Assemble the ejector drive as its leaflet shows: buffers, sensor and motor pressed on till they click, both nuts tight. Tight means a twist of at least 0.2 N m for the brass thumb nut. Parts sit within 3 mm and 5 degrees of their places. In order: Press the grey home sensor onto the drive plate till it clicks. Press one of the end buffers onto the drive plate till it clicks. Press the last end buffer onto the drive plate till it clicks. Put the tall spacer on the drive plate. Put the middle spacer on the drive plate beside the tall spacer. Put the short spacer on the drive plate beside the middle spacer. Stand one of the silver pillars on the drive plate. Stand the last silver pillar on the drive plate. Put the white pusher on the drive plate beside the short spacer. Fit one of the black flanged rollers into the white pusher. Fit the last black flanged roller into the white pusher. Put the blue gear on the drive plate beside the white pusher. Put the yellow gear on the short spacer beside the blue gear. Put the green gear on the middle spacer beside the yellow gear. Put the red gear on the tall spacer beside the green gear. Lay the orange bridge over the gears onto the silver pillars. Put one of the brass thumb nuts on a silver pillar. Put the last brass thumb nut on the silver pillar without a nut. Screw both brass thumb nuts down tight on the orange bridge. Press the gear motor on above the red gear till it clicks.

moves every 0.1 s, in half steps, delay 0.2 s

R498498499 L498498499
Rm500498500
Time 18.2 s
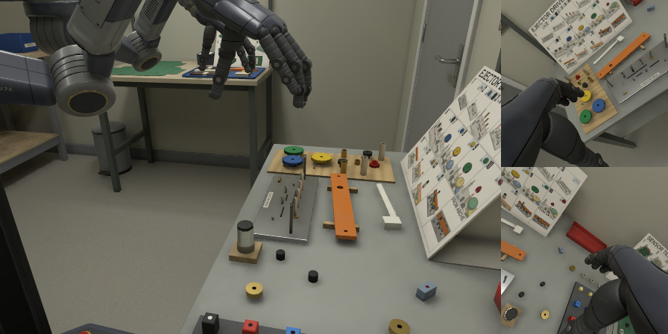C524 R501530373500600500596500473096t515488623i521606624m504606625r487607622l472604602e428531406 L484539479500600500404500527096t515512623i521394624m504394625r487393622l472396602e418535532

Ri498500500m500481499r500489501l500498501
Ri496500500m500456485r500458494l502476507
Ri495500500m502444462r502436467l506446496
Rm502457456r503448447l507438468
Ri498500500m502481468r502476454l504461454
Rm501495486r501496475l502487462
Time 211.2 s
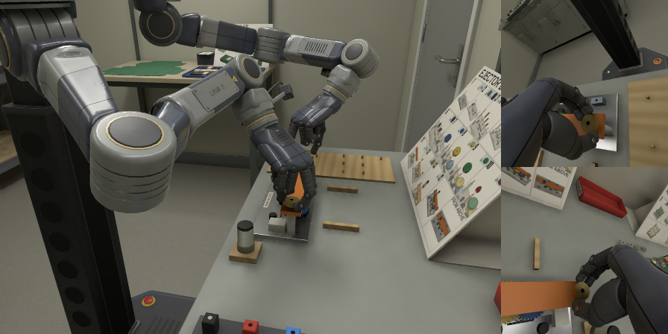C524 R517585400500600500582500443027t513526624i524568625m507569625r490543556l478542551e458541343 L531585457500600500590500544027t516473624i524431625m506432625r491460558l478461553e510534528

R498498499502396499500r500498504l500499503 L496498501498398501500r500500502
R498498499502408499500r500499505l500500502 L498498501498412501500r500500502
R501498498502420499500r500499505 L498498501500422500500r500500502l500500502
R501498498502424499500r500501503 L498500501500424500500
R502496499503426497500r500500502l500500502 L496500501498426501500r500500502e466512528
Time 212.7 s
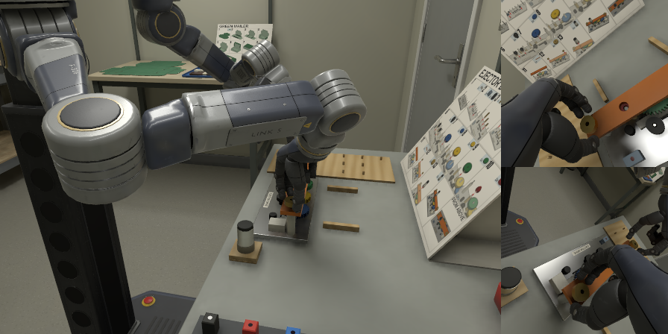C524 R517585399500600500445500584026t515527624i524568625m507567625r490540566l479539560e466533346 L531585456500600498400500493025t515473624i523432625m506434625r490460566l478461559e494562528

R496498501498452501500t500499500i500499500m500499500 L496500499502452501500i500505500m500499500e561430474
R496498501498480499500t499504499i500498499m500496499r500501499l500500499 L496500501502478501500t501495499i500501499m500503499e566398504
R500498500498520499500t500512497i499497499m500496498r500500497l500500498 L497500503502518499500t501489498i500503499m500505498r500499498l501499498e533424534
R498500499500558500500t501515496i499495498m499494497l501500497 L497500503500558500500t501485497i499504498m500507498r500500497
R496500499500588500500t501513497r500500497e438522445 L497498503501588502500t500490498m500505499l501499497
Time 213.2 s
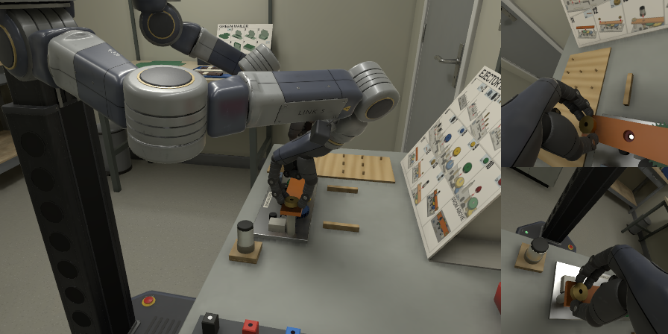C524 R517585399500600500419500559022t515527624i524565625m507564626r490540566l479539559e473530352 L531585456500600499409500459022t515473624i524436625m506435625r490460566l478461559e507547524

R496498501499604498500t502511498r500500497l501501497 L497498503500604500500t499489497i499505498m500505498r500500497
R496498501500608500500t503512497m500494498r500500497e413524442 L499498502499608498500r500500497l500500498
R496498501500606500500r500500497l500500498 L499498502498606499500l500500498
R496498501500594500500r500500497l500500498e424510461 L499498502498594499500r500500497l500500498
R496498501501584498500i499495499l500500498 L499496502498584499500
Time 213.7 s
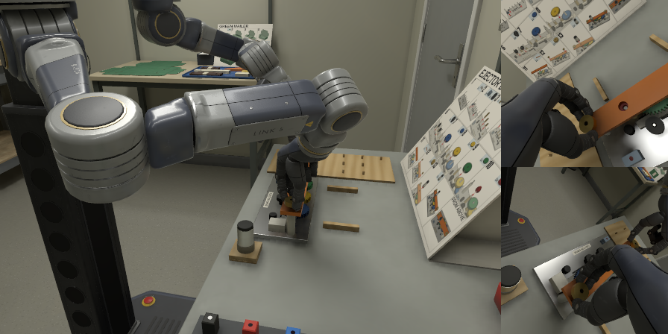C524 R517585399499600499504501600019t514529624i524564624m506563625r491540561l479540555e452536337 L530585456499600501415499552020t516470624i523435625m506435625r490460561l479460555e496538549

R496498501501580498500r499501497l500501498e447494476 L501496502498578499500i499506499m500507498r500499497l500499498
R497498503500578500500 L502496501498576499500
R495500504500576500500e473500491 L502496501498576499500
R495500504499576498500r500501499l500501499 L502496501498576499500r500499498l500499498
R495500504499576498500 L500496500498578499500e524516468
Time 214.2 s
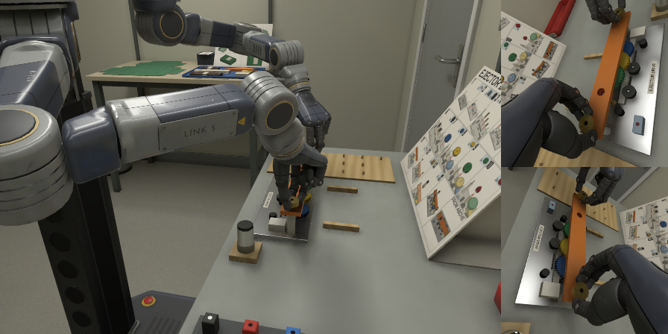C524 R517585399499600499567501574019t514530624i523564625m506563625r490541557l479540552e439536331 L530585457500600501467499594020t516470624i523435625m506435625r490459558l478459553e495530554

R495500504500578500500 L500496500498580501500
R497500505500584500500t504511497r500501499l500501499 L500496500500584500500t498490497r500498499e542506444
R497500505500594500500 L500496500499594498500
R497500505498602499500 L499498498499602498500e554488414
R499500504498610499500 L499498498500610500500
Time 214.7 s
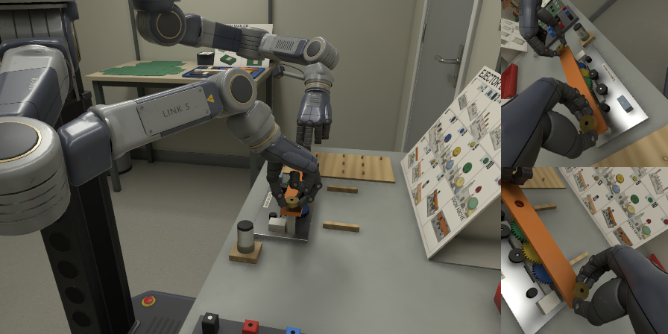C524 R517585399499600501600501497019t514530624i523564625m506564625r490542556l478542551e444543336 L531585457500600500551500586020t516470624i523434625m506435625r490457556l478458551e504533541

R499498504498612501500t503509498i499496499m500495498r500501500e596538587 L499498498500612500500t499492498i500505499m500504498e548474393
R499498504498596501500t501504499i500499499m500498499 L499498498499594498500t500497499i500502499m500502499
R497498505498570499500t500499500i500501500m500501500r500499500e557504554 L498496499499570498500t500501500i500499500m500499500
R497498503498538499500t500498500i500502500m500502500r500499500e536486525 L498496501502538499500t500502500i499498500m500498500
R499498502498514501500t500497500i500503500m500503500 L498498501502512499500t500503500i499497500m500496500
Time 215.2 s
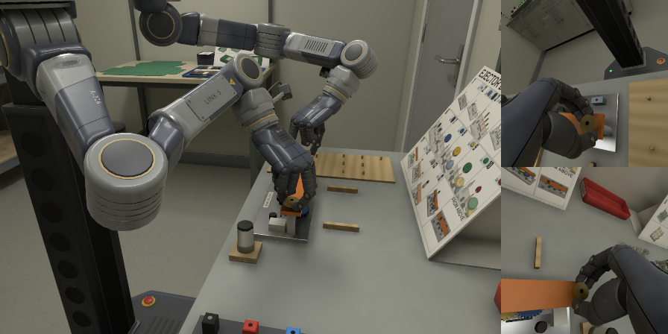C524 R517585399500600500560500420021t514529624i524565625m506565625r490542556l478542551e464550354 L531585456500600499599500513021t516471624i524434625m506436625r490457556l478458551e514528518

Rt501496500i500504500m500504500 Lt500504500i500496500m500495500
Rt501495500i500506500m500506500r500499504l500499501 Lt499505500i500495500m500494500r500501502l500500502
Ri500504501l501498505 Lt499504500i501497500m500496500r500502506l501502505
Rt500497500r500499507l500498504 Lr500502504l501503505
R498500499l501498506 Lt500502500r500502507l501502505
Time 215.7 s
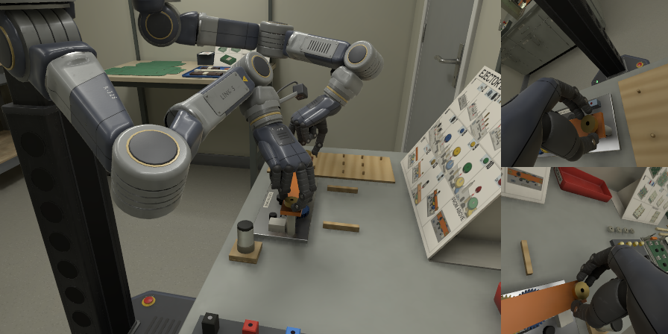C524 R517585400500600500554500416033t515523624i524571625m506571625r490541559l478541552e467549355 L531585456500600499600500507033t515476624i523428625m506429625r490458558l478459553e515528516

R498502499r500500504 Ll500500503
Rl501500504 Lr500501505l500500503
Rr500500502l500500502
hold
Rl500500501
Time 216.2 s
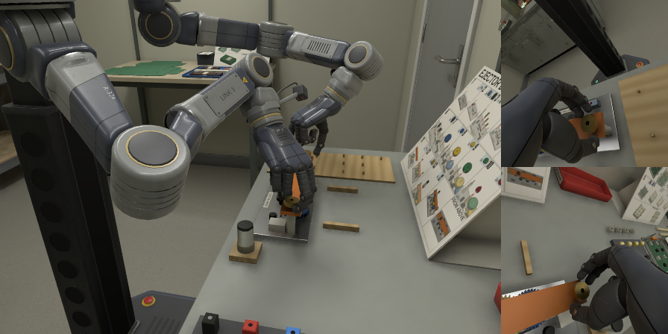C524 R517585399500600500555500416035t515522624i524572626m506572625r490540564l479539558e466549355 L531585456500600500600500507035t515478624i524428625m506428625r490460565l478461559e515528516

R498498501500488500500 L497498503500490500500
R497496503500466500500 L497498503500466500500e492506529
R496494501500438500500 L497498503500436500500
R498496501500408500500e432466424 L495498504500408500500e470518584
R496498501502390499500 L497498503500392500500
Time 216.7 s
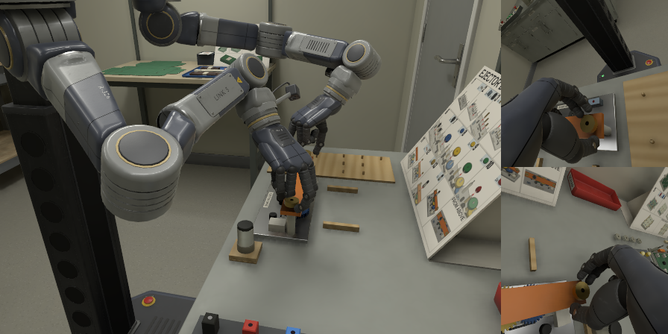C524 R517585400499600499580500441035t515522624i524572626m506572625r490540566l479539560e462547349 L531585457500600500591500542035t515478624i524428625m506428625r490460566l478461559e513529523

R496498499502390499500e406460427 L499496502500390500500e450518595
R496498499502396499500 L496498501498396501500
R498498499502408499500e449438459 L496498501498410501500e454500565
R499498498502420499500 L498498501498422501500
R501498498502426499500 L499500502498426501500
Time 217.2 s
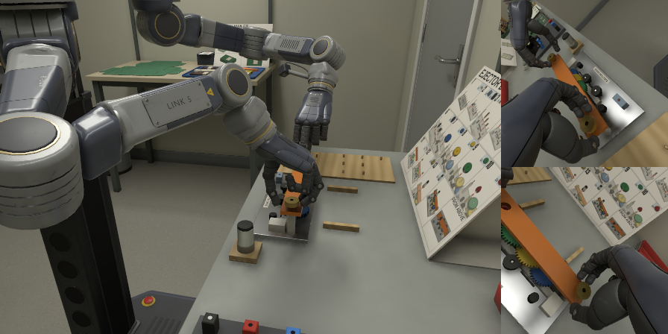C524 R516585400499600499597501525035t515522624i524572626m506572625r490540566l479539560e442534332 L530585457500600500526500597035t515478624i524428625m506428625r490460566l478461559e500533547

R501498498502428499500 L498500501500426500500e478472533
R501496498502428499500 L496498501500426500500e486474523
R500498500502426499500 L494500500501428502500e484522511
R501498502502420499500e531550522 L493502498501424502500e481582491
R501498502502416499500e545562535 L498500499500416500500e478620467
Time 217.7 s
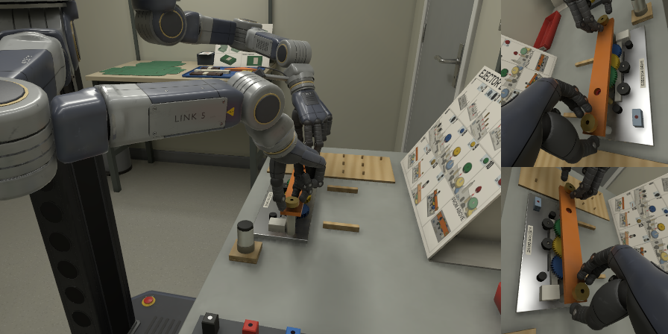C524 R516585399500600499558501582035t515522624i524572626m506572625r490540566l479539560e442529331 L530585457500600500457500590035t515478624i524428625m506428625r490460566l478461559e494531555

R498500501500410500500 L502498499500410500500e485624440
R498500501498400501500 L500500500502400501500
R500500500500392500500t500504501i500494500m500495500 L498502501502390501500t500496500i500505500m500505500
R500500500500388500500t500510501m500490500e595476564 L500500500502386499500
R500498500500390500500t500507500i500493500m500495500 L498502501504390501500t500496500i499502500m500502500r500500499
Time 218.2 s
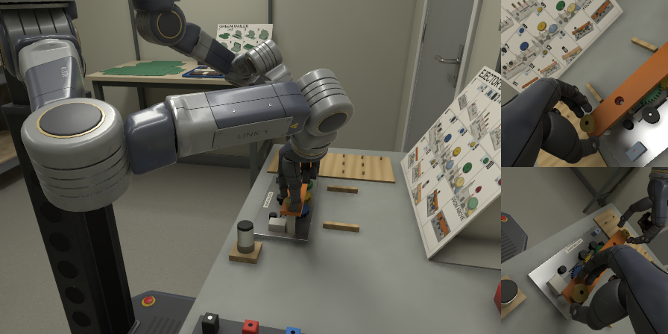C524 R517585399500600500471500596034t515522624i524571626m506571625r490540566l479539560e460536342 L530585457500600499402500522034t515478624i524429625m506429625r490460566l478461559e494556538

R498498501498414501500t500506500i500494500m500494500e566472558 L496502499504414501500i500503500m500503500r500499500e536506407
R499498502498440499500t500504498i500498499m500500499 L494500500502440501500t500497500i500505500m500505500e555444453
R497498503498482499500t500509497i500497498m500497498r500500498l500500498 L495498504502482501500m500505500r500500501e557406504
R499498502498528499500t500514496i499495498m500496498r500500497 L497498505502526501500t500497501i500502500m500500499e526430538
R496498501498568499500t500512497l501500497 L497500503501566502500t500501500i500502499m500501499
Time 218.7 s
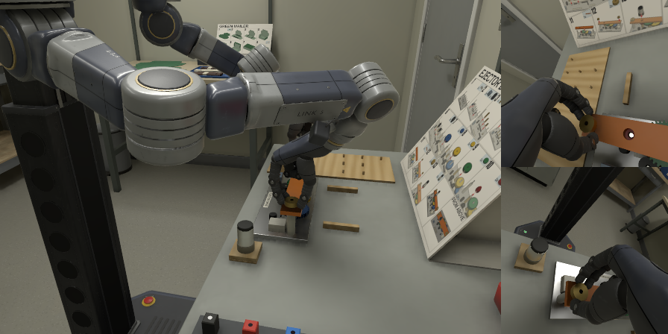C524 R517585399500600500419499558021t516528625i524564625m506564625r490540565l479539559e474530353 L530585456500600499409500458023t515473624i524435626m506435626r490460566l478461559e506549522

R496498501498596499500i499496499m500497499r500500497l501501497e432528443 L494500502500596500500t500496499i499504499m500503499r500500499
R496498501500608500500t501508498i499497499m500498499r500500497e418526438 L495498504498608499500t500491497i499507498m500506498r500500497l501500497
R496498501502608499500t502510497i499497499l500500498 L497498503498610501500t501489497i499508498m500507498
R496498501499600498500t502512497i499496499m500497499r499500497l500500498e416518455 L496498501498602501500r500500497
R496498501499590498500t503513497l500500498 L496496501498590499500r500500497l501499498
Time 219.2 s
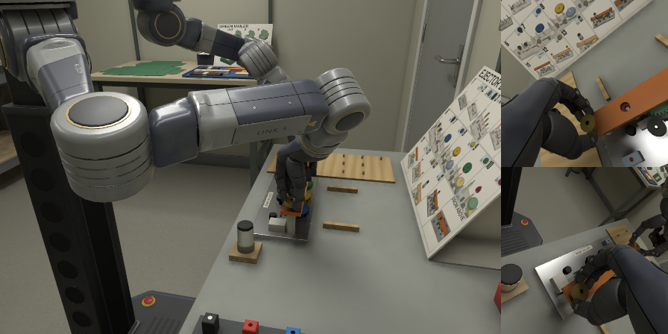C524 R517585399499600499501501600020t514529624i524563625m506564624r491540560l479540555e455537339 L530585457499600501413499549019t516470623i524435626m506436625r490460564l479461557e498539546

R497498503499582498500i499494499m500495499r500501497l500501498e442498473 L496496501498582499500t500492498i498508498l501499498
R497498503499578498500r500501498l500501498 L496496501498578501500r500500497l500500498
R497498503499576498500r500501498l500501498 L496496501496576501500r500500497l500500498
R496500501499574498500 L498496501496576499500
R494500502500576500500e487510499 L498496501498578499500t501492498r499499497l500499498
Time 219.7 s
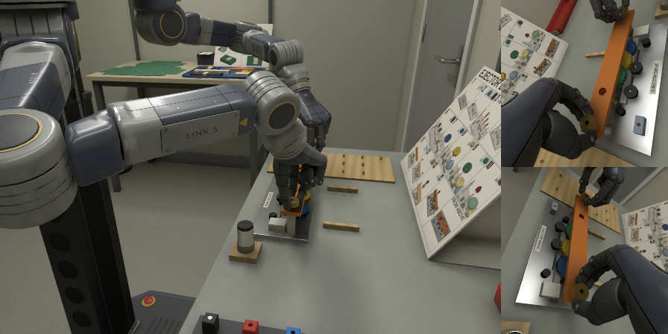C524 R517585399499600500565501576019t514529624i524563625m506563625r490541557l478541552e440536332 L530585457500600501464499593019t515470623i524435626m506436625r491460560l479460554e494530554

R495500504498578501500t504513496r500502499l500501499 L496496501500580500500e529510465
R497500503498580499500 L496496501500582500500
R497500503498586499500 L498496501498586501500r500499499l500499499e543508440
R497500505498596501500 L496496501498596501500
R497500505498604501500 L496496501499606498500e555488409
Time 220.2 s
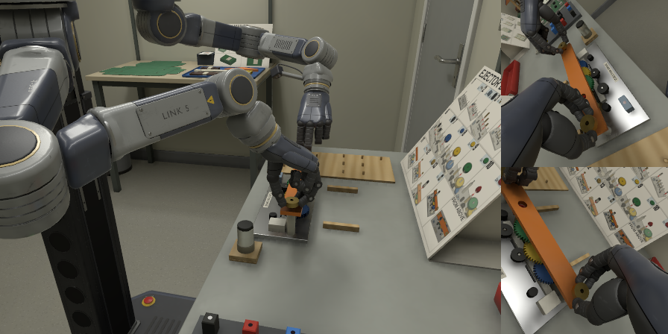C524 R517585399499600500600501501019t514530624i524564626m506564625r490543556l478542551e441542335 L531585457500600500547500588019t515470624i524436626m506436625r490459557l478459552e502533544

R497500505498612499500 L496498501499612498500r500499499e556474397
R497498505498608499500t503508498i499496498m500496498 L499496502500608500500t501494499i499504499m500504499
R497498505496586501500t501502500i500499500m500499500e571522573 L499496502500586500500t500498500i500501500m500501500r499500500
R497498505496552501500t500499500i500501500m500501500e555476534 L497496503500552500500t500501500i500499500m500499500r500501500
R497498503498502501500t500497500i500502500m500502500e525442485 L497496503502500499500t500502500i500498500m500497500
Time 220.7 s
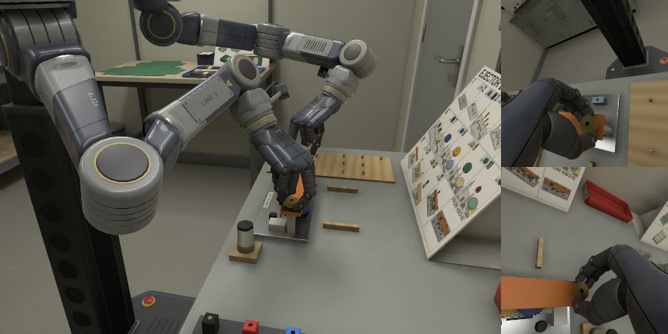C524 R517585400500600501562500422020t515530624i524565626m506565625r490543556l478542551e462552353 L531585456500600499599501516021t515471624i524435626m506436626r490458556l478458551e514529520

R498500501498454501500t500496500i500503500m500503500e484446452 L497498503502452499500t500503500i500496500m500496500e490506538
R496500501499416502500t500494500i500506500m500505500r500500501l500500501e443472437 L497498503500416500500t500505500i500493500m500494500r500500501l500500501
R496498501501396502500t500494500i500506500m500506500r500498504l500498504 L499500502500398500500r500502503l501502503
R498498499500392500500m500504500r500499504l500499503e407468429 L498498501500392500500r500501505l501503503e452522593
R499498496499394498500i500501500m500501500r500498507l500499504 L498498501498392501500t500502500l500501503
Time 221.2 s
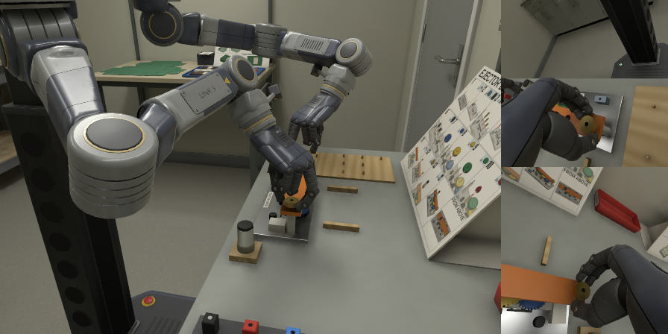C524 R516585400499600500596501473034t514523624i524571626m506572625r490542558l478541553e454541341 L531585457500600501571499571033t515477624i524428626m506429626r490460559l479460553e509531532

R499498496501404498500e436454458 L496498501498404501500r500500503l500501502e449504575
R499498498502418499500t501500500r500500504l501498504 L496498501498418501500r500500502l500499504
R501498498502424499500r500500502 L498500501498424501500r500500502e471468546
R501498498502426499500r500500502l501499503 L498500499498426501500r500500502
R501496496501428498500 L498498499500428500500r500500502l500500501
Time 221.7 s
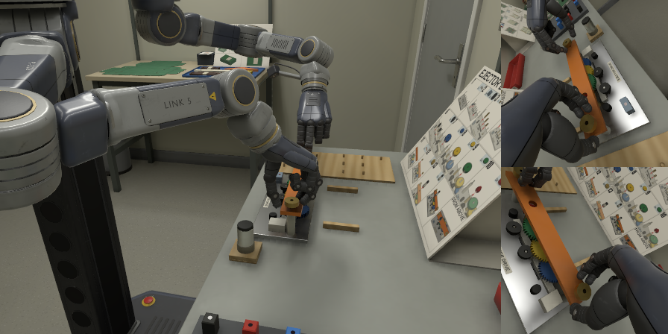C524 R516585400499600499588501547035t515522624i524572626m506572625r490541564l478539558e440529330 L530585457500600500501500600035t515478624i524428626m506428626r490460563l478460558e497529551

R501496498501430498500 L496498499500430500500r500500502e487498514
R500498500500426500500e528536517 L494500500501428502500l500501501e484554502
R501500502500420500500e540560532 L496502499501422502500r500499501e482604487
R501500502500416500500 L500500500500418500500e480630460
R498500501500408500500 L500498500502408499500e493622431
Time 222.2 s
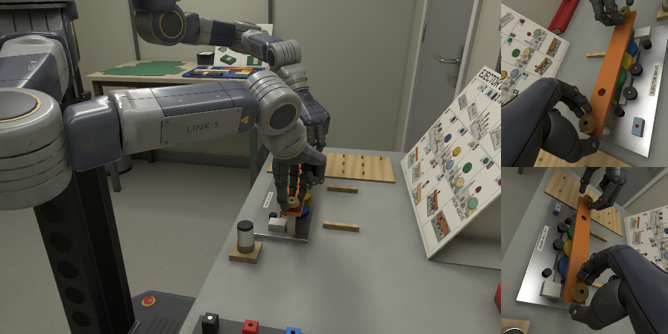C524 R517585399500600500536500593035t515522624i524572626m506572625r490540566l479539559e445535333 L530585457499600500437500577035t515478624i524428626m506428626r490460565l478461559e493536553

R498500501500396500500i500498500m500499500 L498500501502394499500i500502499m500502499
R500500500500388500500t500509500i500494500m500495500 L498500501502386499500t500491500i500507499m500506499
R500498500498386501500t500510500 L500500500502384501500t500490500i500506500e551528381
R500498500498400501500t500504500i500494500m500495500 L498502499502400501500t500496500
R499498502498424501500t500498500i500495500m500495500e555476553 L495502497504424501500t500501500i500504500m500504500e548472428
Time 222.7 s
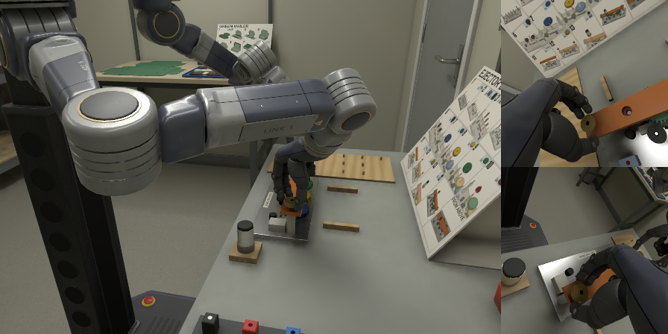C524 R517585399500600500442500581026t515527624i524567626m506568625r490540566l479539559e467533347 L530585457500600498401500489024t515472624i524433625m506433625r490460566l478461559e498557530

R497498503498452499500t499500500i500498500m500497500 L494500502504452501500i500505500m500504501e555432466
R498500501498480499500t500506499i499498499m500499499 L497498503502478501500t501497500i500502500m500501500
Rt500512497i499496498m500498498r500500497l500500498 Lt501491498i499503499m500502499r500500498l501500499e510484497
Rt500508498i499497499m500499499l501500497 Lt501486497i499505498m500503498r500500497l501500497
Ri499495499m500498500 Li499507498m500505498
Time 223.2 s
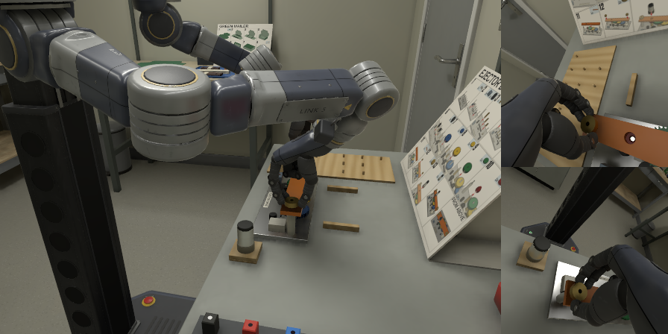C524 R517585400500600500415500553021t515528624i524564625m506564625r490540565l479539559e475530355 L530585456500600499413500451021t515471624i524435626m506435625r490460565l478461559e506549520

R496498501500500500500t501507499m500498500r500500497l501501498 Li499508498m500506498r500500497
R496498501500504500500t502509498i499494498l500500498 L499498502500504500500t501493498i499506498m500504498r500500497l501499498
R498498501500524500500m500498499r500500497l500500498 L499498502500524500500l501499498
R498500501500550500500r500500497l500500498 L499498502500552500500t501492498r500500497l500500498
R496500499499582498500i500495499l500501498e445520447 L497498503500582500500t501491498l500500498e479472587
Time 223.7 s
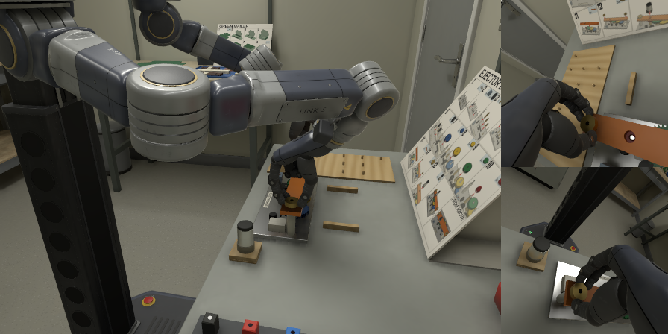C524 R517585399500600500423500564020t514528624i523564625m506563625r491540560l479539555e474530353 L530585457500600500407499464020t515471624i524435625m507436624r490460561l479460555e506548522

R496498499499604498500r499501497l500501498 L497498503499604498500t500489497r500499497l500500498
R496498499500610500500t503511498i499494499m500498499l500501498e412526438 L496498501498610499500t500488497i499507498m499504499l500499498e452460609
R494500502500608500500t504513497m500496499 L496498501498608501500t500488497i499508498l500499498
R494500502502596499500i499493498r500501499l500501499e420514459 L497498503498598499500r499499498e466442570
R494498502501584498500l500501499 L497498503498584499500m500505498l500499499
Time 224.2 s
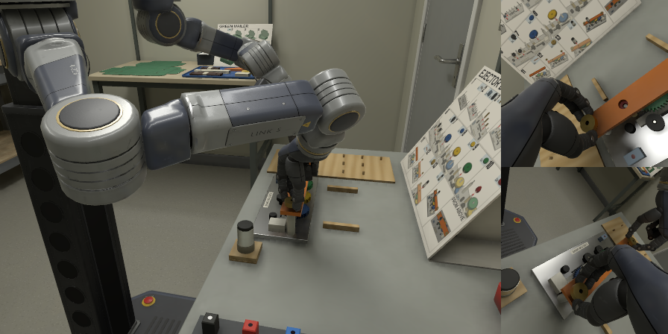C524 R517585399500600499499501600020t513528624i524563625m506563624r490541557l479541552e453537338 L530585457499600501412499548019t516469624i524434625m506436625r491459557l479459552e497539548

R494498502499578498500m500496498r500501499 L499498502498576501500t499490497i498509498r499499499e493450525
R495500504500574500500i499494498r500501499 L501498502498574501500
R495500504500572500500 L501496502498572499500
R495500504500572500500e479504493 L500496500498572499500
R493500504500574500500t506513496 L498498501498576501500e520514476
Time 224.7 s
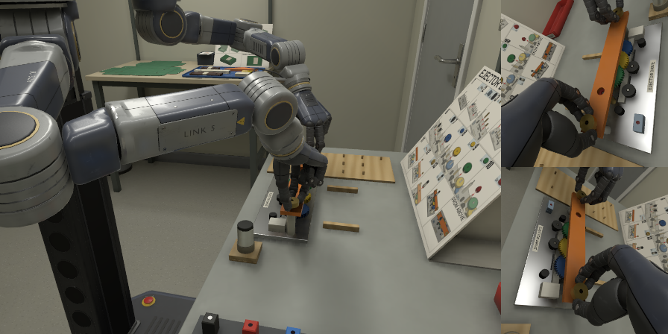C524 R517585399499600500573501569020t513529624i524564625m506564624r490542556l478542551e439536332 L530585457500600501474499597019t516469624i524434626m506435625r490458556l478458551e495528554

R493500506500578500500 L500496500498580501500
R495500505498580499500 L500496500498580501500e536510452
R495500505498586499500 L498496501498586499500
R496500507500598500500 L498498501499598498500
R498500507500606500500 L498498501499608498500e556486405
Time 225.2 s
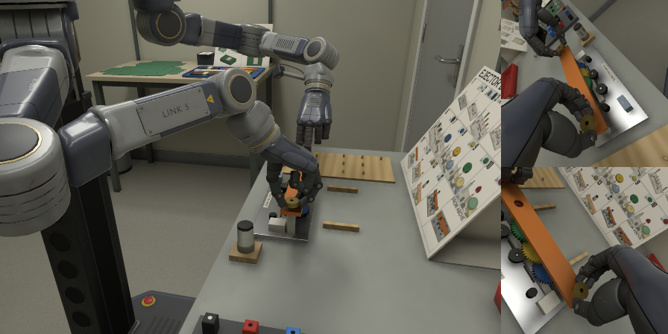C524 R517585399500600500600500507020t514530624i524564625m506564624r490542556l478542551e442542335 L531585457500600500542500591019t515469624i524435626m506436625r490458556l478458551e502532544

R500500506498612501500t505511498i498492498m500494498 L498498501499612498500
R498498507496604499500t503506499i499496499m500497499 L498498501500604500500t500494499i499504499m500503500e542476399
R498498507496582499500t500501500i501500500m500500501e570516570 L498496501502582499500t500499500i500501500m500501500
R498498507498542501500t500499500i501502500m500502500e549470526 L498496501502542499500t500501500i500498500m500498500
R497498505498490501500t500498500i500503500m500502500e516442477 L497498503500490500500t500502500i500497500m500497500
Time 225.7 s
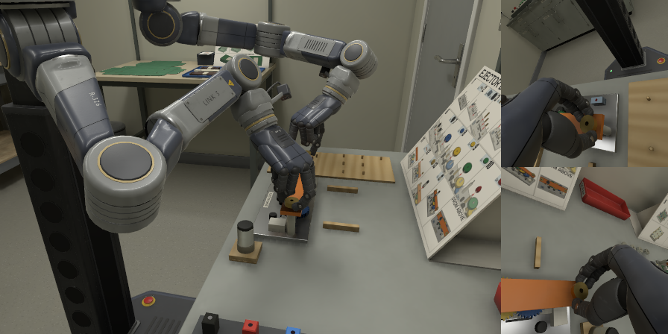C524 R517585399501600500564500423021t515529624i524564626m506565625r490542556l478542551e463551353 L531585457500600499598501518020t515470624i524435626m506436625r490458556l478458551e514527519

R496500501498446501500t500496500i499504500m500503499 L497498503500444500500t500503500i500496500m500496500
R496500501501412502500t500494500i500506500m500505500r500499502l500499501 L497500503502412499500t500506500i500494500m500494500r500501502l500501501e471520579
R498498501501394502500i500505500m500506500r500499504l500498504 L497500503500396500500t500506500i500496500m500496500r500500504
R498498499500392500500t500496500m500503500l500499503 L498498501500392500500r500501503l501502505e450516595
R498498499499396498500r500499506l501499505 L498498501500394500500m501499500r500501507l501501504
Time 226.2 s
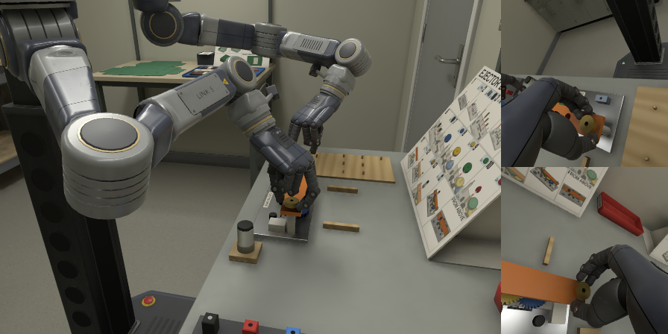C524 R516585400499600500594501467033t514524624i524571626m506571625r490542558l478541552e454540340 L531585457500600500575500566032t515476624i524428626m506429625r490459558l478459552e508531534

R499498496502408499500m500499500 L498498501498408501500r500501505e453500569
R499498496502418499500r500499505l500500503 L498498501498420501500r500501504l500500502
R501498498502424499500r500500502l500500502 L499500502500424500500r500500502l500500502e473464543
R501498498502428499500r500500502l500500502 L498500501498426501500r500500502
R501496498501428498500l501499502 L496498501498430501500l500500502e485474521
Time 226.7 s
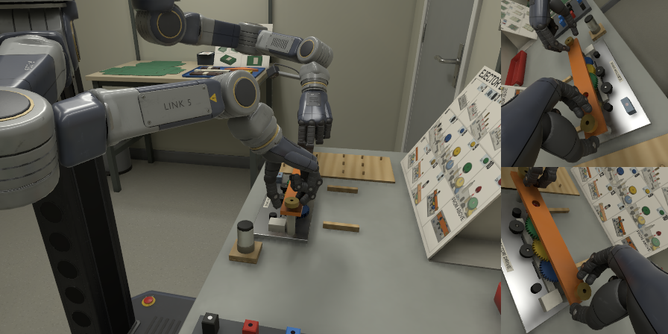C524 R516585400499600499583501556035t514522624i524572626m506572625r490540565l478540558e440529330 L531585457500600500491500600035t515478624i524428626m507428625r490460565l478460557e497527551

R502496499501428498500 L494500500500430500500e486516510
R501498502500426500500e529544521 L494502500501426502500e483570499
R501500502500420500500e540564532 L498500499501420502500l501500501e481612478
R498500501500416500500 L500498500502416499500e485628454
R498500499500406500500 L500500500502404499500
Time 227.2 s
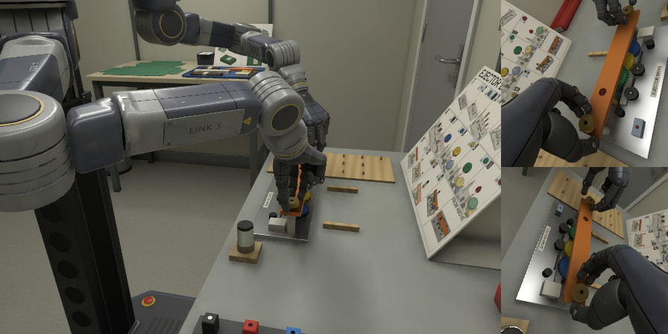C524 R517585399500600500533500594035t514522624i524572626m506572625r490540566l479539559e445536334 L530585457499600499434500575035t515478624i524428626m507428625r490460566l478461559e492538553

R500500500498394501500t501502500i500497500m500498500 L498500501502394501500t500497500i500504500m500502500
R500500500498388501500t501510500i500494500m500490500e599476563 L498500501502388501500t500495500i500507500m500505500
R500498500500386500500 L498502501502384501500
R501498502500404500500t500504500i499494500m500496500e576468563 L496500499504402501500t500495500i500507500m500505500
R499498502498430501500i499499500 L494500500504430501500t500496500m500505500e542476430
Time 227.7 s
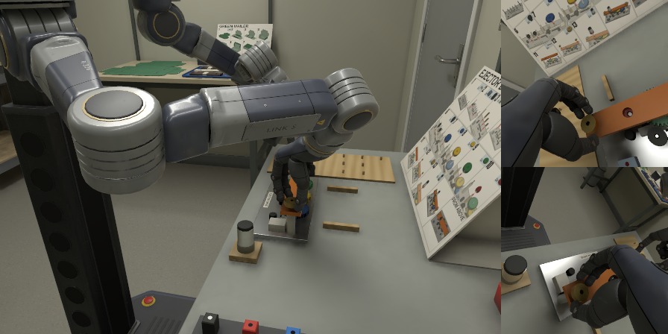C524 R517585399500600501432499573023t516528625i524567626m506564625r490540566l479539559e468533348 L531585457500600498403499476025t515474624i524434626m507433625r490460566l479461559e499555529

R496498501496476501500t499505498i499498499m500499499l500500499 L496500501504476499500t500496500m500505500e547432489
R496498501498526499500t500511497i500496498m500496498r500500497l500500498 L497500503502526499500t500499500i499504499m500501500e522440533
R496500501498568499500m500496499l501500497 L495500504501566502500t501493498i499505498m500502498r500500499l500500499
R496500499498596501500r500500497 L495500504501596502500t501488497i499507498m499503498r500500497l500500497
R496498499500608500500t503511497m500497499r500500497l501501497e416530439 L494500502500608500500t501487496i499509497m499505498
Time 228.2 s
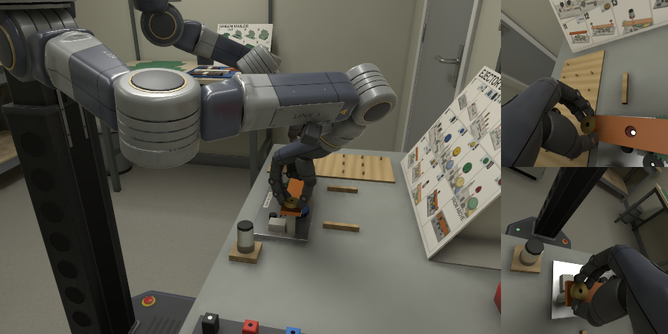C524 R517585399500600499443501582020t514528624i524564624m506563624r490540563l479539557e469532349 L531585457500600500401500490021t515472624i524436626m507436625r490460566l479460559e505546530

R494498502499608498500t504512497i499496500m500496499r500500497 L494498502500608500500i498510497r500500497
R494498502499602498500l500500498e416516453 L497498503498602501500t500489497r500500497l501499498
R494498502502592499500t504512497i499496499r500500497l500500498 L497498503498592501500i498511497m500506498l501499498
R495498504502582499500t505513497i499495498m500495498l500500498e440502473 L497498503498582499500r500500497l501499498
R495500504499578498500 L499498502498578499500r500500497l500500498
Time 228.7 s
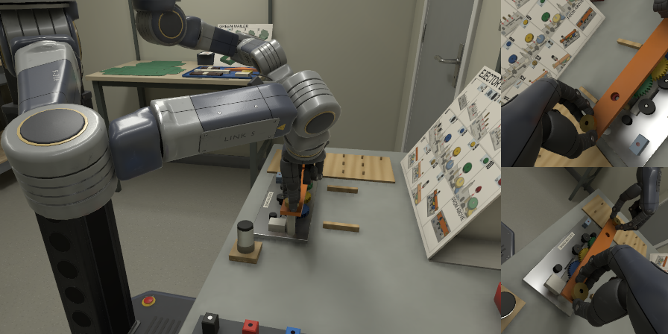C524 R517585399499600499533501594019t514529624i524564625m506563625r491540559l479540554e447537335 L530586457500600501434499575018t515469624i524436626m505436625r490460561l479460555e494536552

R495498504499578498500i499495499m500494498r499501498l500501498 L499496502498576499500
R495498504502576499500e474498491 L499496502498576499500t500490497r500499497l500500498
R495500504500576500500 L499496502498578501500
R495500505500580500500r500501499l500501499 L499496502498580501500e529510465
R495500505499582498500e518534518 L499496502498582501500r500499499l500499499
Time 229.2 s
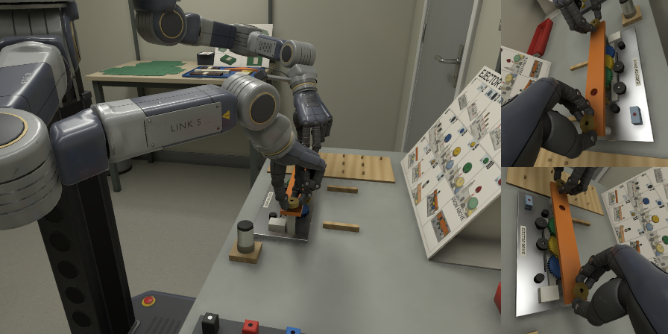C524 R517585399499600499587501549019t514530624i524564625m506564625r490541557l479541552e438536331 L530586457500600500500500600018t515469624i525436626m505436625r490459557l479459552e495533552

R495500505499586498500 L501496502500586500500
R498500507500596500500r500502499 L498496501499596498500e553496423
R498500507500606500500 L498496501498606499500t500490497m501506498r499499499
R498500507498612499500e597536576 L498498501500614500500t500490497m501505498l500500499e555478395
R498498507498608499500t503507498i499496499m500496498 L498496501500608500500t500494499i499506499m500503499r500499499
